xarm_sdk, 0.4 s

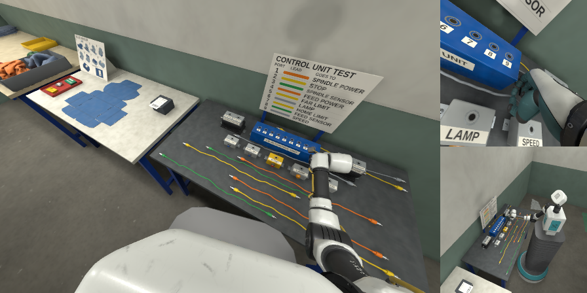R 548 -391 37, 0 0 -100, 90 -43 0, 0, tips 18 35 107, 20 50 108, 6 45 64, -10 42 58, -22 41 52. Base. Head 15 54. Camera 63 14 731, 56 15 -81, 25 -97 0
arm.set_servo_cartesian([548.1, -390.6, 37.3, -179.9, 0.2, 64.5])
arm.set_gripper_position(0)
arm.move_thumb(17.7, 35.0, 106.5)
arm.move_index(19.8, 50.2, 107.9)
arm.move_middle(6.3, 44.6, 64.5)
arm.move_ring(-10.1, 41.5, 57.5)
arm.move_little(-21.6, 41.4, 52.3)
base.move(0.0, 0.0, 0.0)
head.move(14.5, 54.2)

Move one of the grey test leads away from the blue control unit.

arm.set_servo_cartesian([547.9, -390.7, 61.4, -179.8, 0.2, 64.5])
arm.move_thumb(17.7, 38.9, 104.3)
arm.move_index(20.3, 46.0, 105.5)
arm.move_middle(6.3, 44.6, 64.4)
arm.move_ring(-10.5, 41.7, 57.4)
arm.move_little(-21.4, 40.8, 52.8)
